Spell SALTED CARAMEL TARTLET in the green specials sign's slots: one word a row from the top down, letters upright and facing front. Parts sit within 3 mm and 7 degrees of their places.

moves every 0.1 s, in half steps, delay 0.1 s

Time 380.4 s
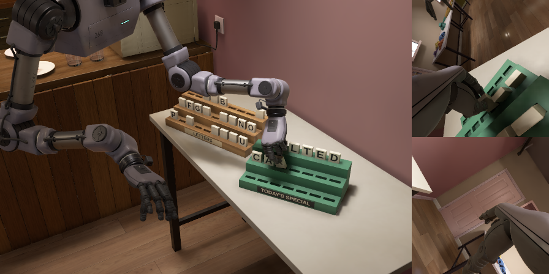C530 R460682466511579440569451447096t515488623i526605624m505606625r484606622l460602603e356654525 L549707564534594497552483584008t515464624i521441625m505441625r488458556l472460551e474651611

L518510508488496528500
L524512510488494532500
L520512509491496531500
L512508503493498521500
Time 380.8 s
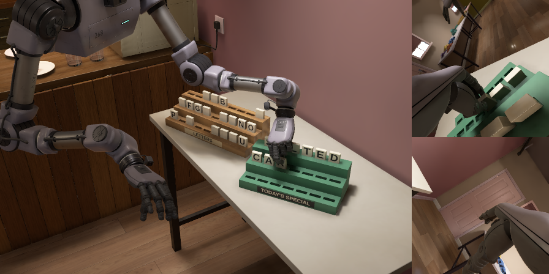C530 R460682466511579440569451448096t515488623i526605624m505606625r484606622l460602603e356654525 L553710565515599491551500586008t515464624i521441626m505441625r488458556l472460551e487645614

L506502502i499507498r500499499l500499500
hold
hold
Lt501493498i500505499m500503499
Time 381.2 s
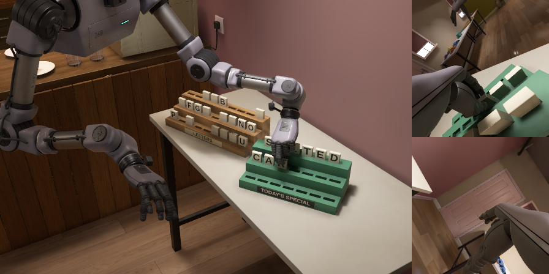C530 R460682466511579440569451448096t515488623i526605624m505606625r484606622l460602603e356654525 L553710565511599489551504586007t515464625i521442626m505441625r488457555l472460551e490644614

Lt500497499i500501499m500501499
L498498499t500501500i500499500m500499500
hold
Li500499500m500499500
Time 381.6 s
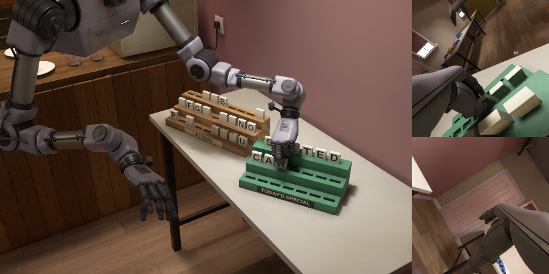C530 R460682466511579440569451447096t515488623i526605624m505606625r484606622l460602603e356654525 L553710565511599490551503586011t515466625i522440626m505440625r488457555l472460551e489644614

Lt500501500i500499500m500499500
Lt500503500i500497500m500497500
Lt500503500m500497500
Lm500498500r500502504l500502503
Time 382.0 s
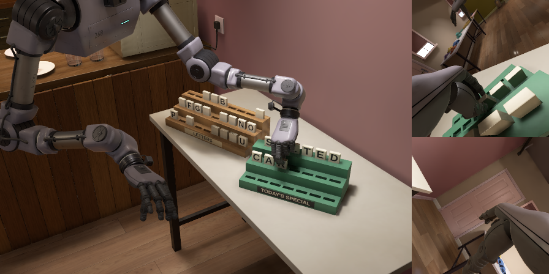C530 R460682466511579440569451447096t515488623i526605624m505606625r484606622l460602603e356654525 L553710565511599490551503586015t514468625i522438626m505437625r488457555l472460551e489644614

Lm500501500r500501505l500501504
L500498500m500501500r500501506l500501504
L500490500r500501506l500501504
L498476504502496501500r500501505l500501504
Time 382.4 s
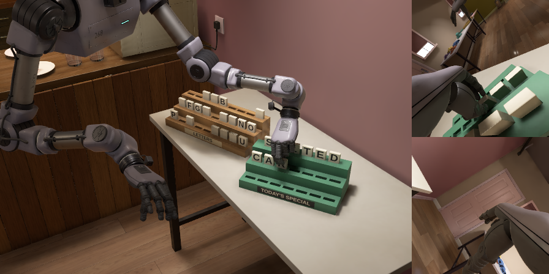C530 R460682466511579440569451447096t515488623i526605624m505606625r484606622l460602603e356654525 L553709565511599490551503586016t514469625i522437626m505438625r489459562l473461556e489644614

L494460515501488503500l500501503
L485446530500478504500
L474444552501464509500r500500501
L464444569502450512500
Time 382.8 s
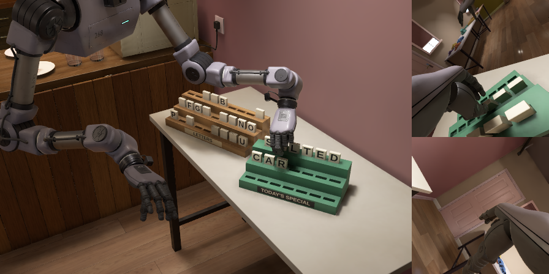C530 R460682466511579440569451447096t515488623i526605624m505606625r484606622l460602603e356654525 L550699571510599492538504593016t514469625i522437626m505438625r489460566l473462559e482650622

L453456591503434512500
L443472604505424513500
L437488612505416513500
L437496617506412511500
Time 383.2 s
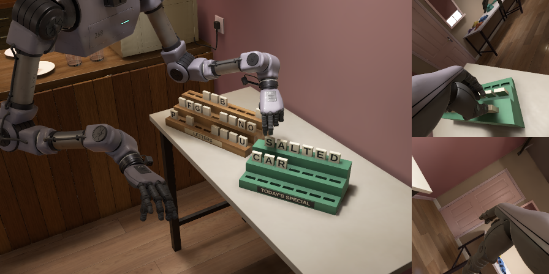C530 R460682466511579440569451447096t515488623i526605624m505606625r484606622l460602603e356654525 L539692591503600499486502599016t514469625i522437626m505438625r489460566l473462559e464656648

L438500615509414510500
L437500617511412509500
L437500617513412506500
L438500615514414504500
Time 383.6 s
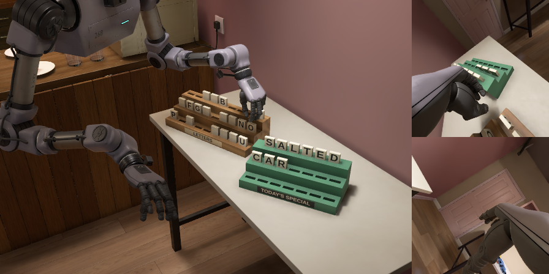C530 R460683466511579440569451447096t515488623i526605624m505606625r484606622l460602603e356654525 L526692615496600506432493573016t514469625i522437626m505438625r489460566l473462559e443651672

L438502615516414503500
L438502619519412502500
L438502619522414501500
L439502617522414499500
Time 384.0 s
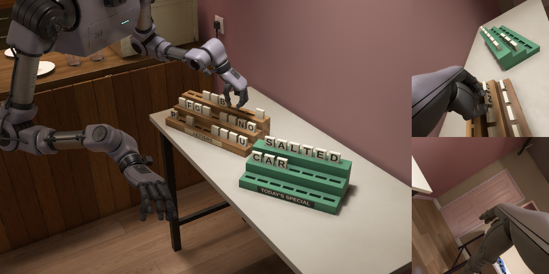C530 R460682466511579440569451447096t515488623i526605624m505606625r484606622l460602603e356654525 L513692639489599512403487519016t514469625i522437626m505438625r489460566l473462559e428641685

L439502617524414495500
L437502617526416496500
L440502616528418495500
L442504615528420495500
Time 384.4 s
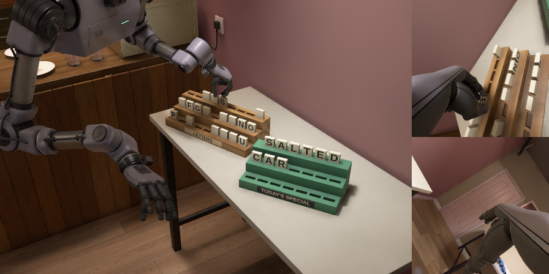C530 R460682466511579440569451447096t515488623i526605624m505606625r484606622l460602603e356654525 L500692663483597519409492459016t514469625i522437626m505438625r489460566l473462559e420633691

L451512594525432493500
L461520575522444494500
L472522549517462496500
L481522533512476498500
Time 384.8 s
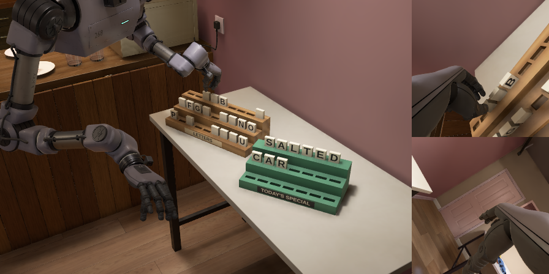C530 R460682466511579440569451448096t515488623i526605624m505606625r484606622l460602603e356654525 L492695678478594525432503427016t514469625i522437626m505438625r489460566l473462559e418631692

L489516521
L494510513502496501500
hold
hold
